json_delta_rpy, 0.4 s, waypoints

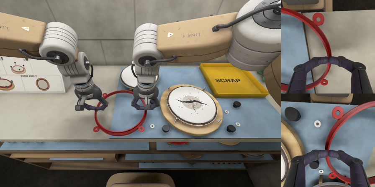R 399 -17 44, 0 0 -100, 0 100 0, 0, tips 0 -7 130, 0 7 131. L 398 190 43, -1 -1 -100, -1 100 -1, 0, tips 0 8 129, 0 -6 131. Base. Head 0 49. Camera 109 1 484, 66 0 -75, 0 -100 0

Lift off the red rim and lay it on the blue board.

{"right": {"position": {"x": -0.8, "y": 0.1, "z": -17.8}, "rotation": {"roll": 0.0, "pitch": -0.1, "yaw": 0.1}, "thumb": {"thumb_x": 0.0, "thumb_y": 15.5, "thumb_z": -12.9}, "index": {"index_x": 0.0, "index_y": -26.9, "index_z": -24.0}}, "left": {"position": {"x": 0.0, "y": -0.2, "z": -18.6}, "rotation": {"roll": 0.1, "pitch": -0.1, "yaw": -0.1}, "thumb": {"thumb_x": 0.0, "thumb_y": -15.6, "thumb_z": -12.9}, "index": {"index_x": 0.0, "index_y": 26.9, "index_z": -22.4}}, "base": {"forward": 0.0, "left": 0.1, "turn_left": 0.0}, "head": {"pan": 0.1, "tilt": 0.0}}
